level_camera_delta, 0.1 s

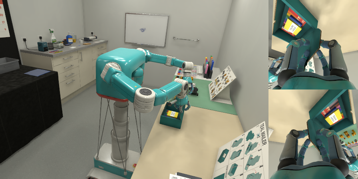R 345 555 957, 29 91 30, 30 -39 87, 27, tips 0 -21 123, 20 0 123, 0 20 123, -20 0 123. L 444 555 1207, 1 91 -41, 37 38 85, 31, tips 0 23 124, 22 0 123, 0 -22 123, -22 0 123. Base. Camera 1511, 2 41 91, 100 -5 0

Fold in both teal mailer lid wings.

R493500509501537501499t500501500i500500500m500500500r500500500 L488500497500463501499t500500500i500500500m500500500r500500500 B500500500
